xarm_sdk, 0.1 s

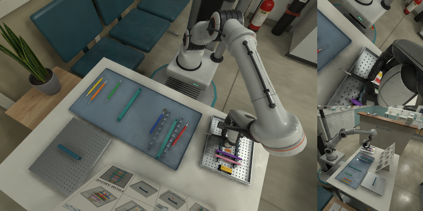R 553 310 50, 24 1 -97, -96 -14 -24, 0, tips 24 54 155, 26 79 157, 9 63 90, -14 60 80, -31 60 72. Base. Camera 853 142 682, -43 -18 -88, -45 89 4
arm.set_servo_cartesian([553.0, 309.8, 50.1, -165.9, -1.2, -82.0])
arm.set_gripper_position(0)
arm.move_thumb(23.8, 53.6, 154.6)
arm.move_index(26.0, 78.8, 156.9)
arm.move_middle(9.4, 63.3, 89.9)
arm.move_ring(-14.4, 60.4, 79.7)
arm.move_little(-31.2, 59.6, 72.0)
base.move(0.0, 0.0, 0.0)

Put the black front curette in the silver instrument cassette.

arm.set_servo_cartesian([552.9, 341.5, 43.0, -164.9, 0.1, -86.0])
arm.move_thumb(25.2, 60.6, 151.3)
arm.move_index(27.1, 72.5, 152.8)
arm.move_middle(9.3, 63.4, 90.0)
arm.move_ring(-14.3, 60.0, 79.9)
arm.move_little(-30.5, 59.3, 72.4)
base.move(0.2, 0.0, 0.0)
